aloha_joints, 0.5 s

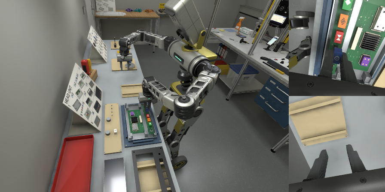R joints 80 68 -74 118 -91 97 -30, 380 -290 1033, 0 0 -100, 98 -19 0, 40. L joints 86 35 -101 120 81 -81 -15, 345 95 944, 0 1 -100, 98 -19 0, 15. Torso joints 470. Base. Camera 653 736 1645, -31 -70 -64, -93 37 5
[1.506, 0.604, -1.758, 2.089, 1.407, -1.409, -0.256, 0.14, 1.390, 1.190, -1.298, 2.052, -1.580, 1.698, -0.524, 0.36, 0.470, 0.000, 0.000, 0.000]

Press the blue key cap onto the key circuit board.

[1.470, 0.595, -1.781, 2.081, 1.363, -1.385, -0.248, 0.00, 1.390, 1.190, -1.298, 2.052, -1.580, 1.698, -0.523, 0.36, 0.470, 0.000, 0.000, 0.000]
